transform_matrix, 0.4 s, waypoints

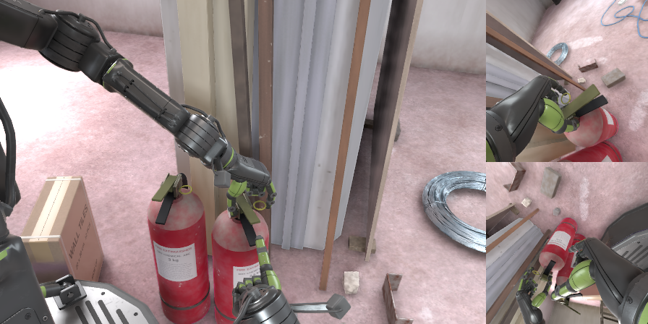R 413 -127 430, 51 86 -8, -2 -8 -100, 66, tips 15 -8 124, 15 102 125, 6 44 74, -10 40 66, -21 39 59. L 506 18 410, 0 2 -100, -95 32 1, 41, tips 15 -9 124, 14 -86 125, 6 -45 63, -10 -43 56, -22 -42 51. Camera 77 -519 1060, 48 63 -61, 80 -60 1
right matrix: 0.861 -0.024 0.507 0.413 -0.508 -0.077 0.858 -0.127 0.018 -0.997 -0.078 0.430; gripper: 0.066; thumb: 0.015 -0.008 0.124; index: 0.015 0.102 0.125; middle: 0.006 0.044 0.074; ring: -0.010 0.040 0.066; little: -0.021 0.039 0.059
left matrix: -0.321 -0.947 0.000 0.506 -0.947 0.321 0.015 0.018 -0.014 0.005 -1.000 0.410; gripper: 0.041; thumb: 0.015 -0.009 0.124; index: 0.014 -0.086 0.125; middle: 0.006 -0.045 0.063; ring: -0.010 -0.043 0.056; little: -0.022 -0.042 0.051

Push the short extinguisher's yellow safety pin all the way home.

right matrix: 0.862 -0.023 0.506 0.413 -0.506 -0.075 0.859 -0.127 0.019 -0.997 -0.076 0.429; gripper: 0.067; index: 0.015 0.103 0.125; middle: 0.006 0.044 0.073; ring: -0.010 0.040 0.065; little: -0.022 0.039 0.060
left matrix: -0.321 -0.947 0.002 0.506 -0.947 0.321 0.013 0.018 -0.013 0.002 -1.000 0.410; gripper: 0.065; thumb: 0.015 0.008 0.124; index: 0.015 -0.101 0.125; middle: 0.006 -0.043 0.071; ring: -0.010 -0.040 0.061; little: -0.021 -0.039 0.056
